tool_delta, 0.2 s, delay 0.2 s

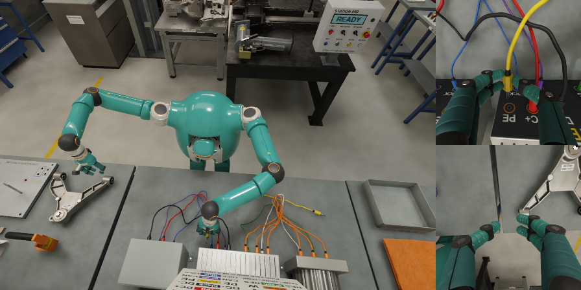R -590 896 507, 0 100 0, -100 0 9, 27, tips 0 -22 145, 12 22 146, -12 21 147. L -48 1029 261, -7 99 -8, 98 5 -17, 10, tips 0 13 145, 12 -14 145, -12 -14 146. Base. Camera 1972, 0 80 60, 100 0 0

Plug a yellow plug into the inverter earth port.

R500500500500500500499t500501500i500500500m500499500 L494501500500499500490t500486494i500511495m500511496
